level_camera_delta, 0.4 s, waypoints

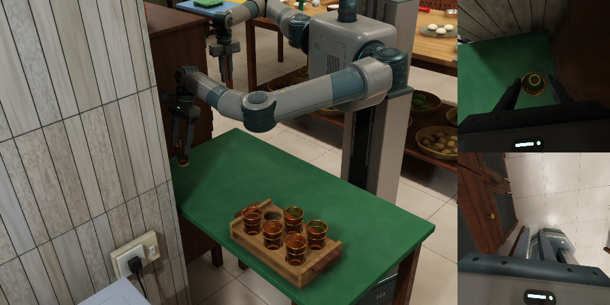R -60 781 1903, 0 100 -1, 91 0 42, 22. L -229 825 1399, -20 97 -17, -65 0 76, 68. Base. Camera 1648, -3 52 85, 100 7 0

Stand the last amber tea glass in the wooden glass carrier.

R500500500 L500500499500500500494
